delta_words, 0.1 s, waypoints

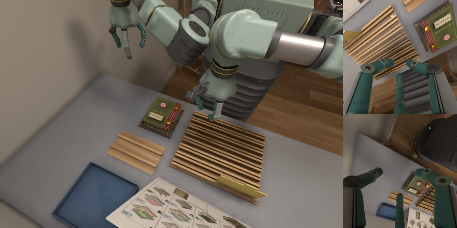R -148 362 568, 0 100 0, 90 0 -44, 80, tips 0 -51 147, 40 23 147, -40 23 147. L 127 404 312, 0 100 0, -90 0 44, 33, tips 0 25 147, 21 -12 146, -21 -12 146. Base. Camera 588, 2 81 59, 100 -2 0

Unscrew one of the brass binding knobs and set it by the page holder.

R away 2 tipaway 0 close 6t500502500i497498500m503498500 L up 1 away 1 tipaway 0 open 1t500500500i500500500m500500500 B511506490
